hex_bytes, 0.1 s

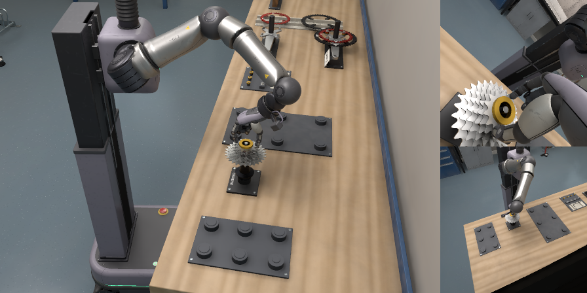R 76 768 1000, 0 100 0, -94 0 33, 30, tips 9 9 104, 13 67 106, 5 37 57, -8 35 52. Base. Camera 916, 0 62 79, 100 0 0

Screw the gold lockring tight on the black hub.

8008008007FF7FF58BA028008008007F280E7FF800804817800800800800800800
